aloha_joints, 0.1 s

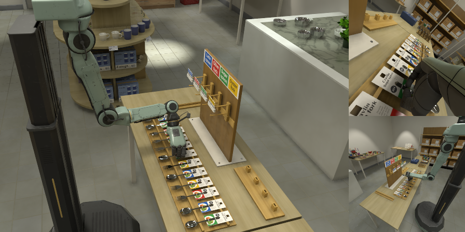R joints -13 5 85 142 95 -83, 516 -32 20, 1 -3 -100, 8 -100 3, 0, tips 22 44 129, 25 68 130, 8 53 83, -13 48 74. Torso joints 771. Base. Camera 227 -1398 1201, 15 82 -55, 99 -17 2
[-0.231, 0.093, 1.478, 2.474, 1.661, -1.448, 0.00, 0.022, 0.044, 0.129, 0.025, 0.068, 0.130, 0.008, 0.053, 0.083, -0.013, 0.048, 0.074, 0.771, 0.000, 0.000, 0.000]

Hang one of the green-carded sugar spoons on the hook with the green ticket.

[-0.232, 0.074, 1.574, 2.470, 1.699, -1.477, 0.00, 0.023, 0.049, 0.126, 0.026, 0.063, 0.128, 0.008, 0.053, 0.081, -0.013, 0.049, 0.072, 0.771, 0.000, 0.000, 0.000]
